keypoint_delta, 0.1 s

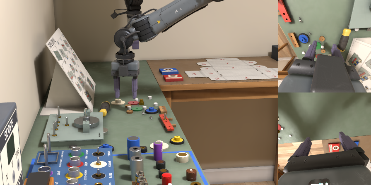R -28 347 2019, -1 100 -3, -14 2 99, 94. L -55 454 1589, 0 100 0, -99 0 16, 52. Base. Camera 526, 0 27 96, 100 2 0

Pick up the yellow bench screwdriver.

R500500500 L453492499499500495500500503 B500500500
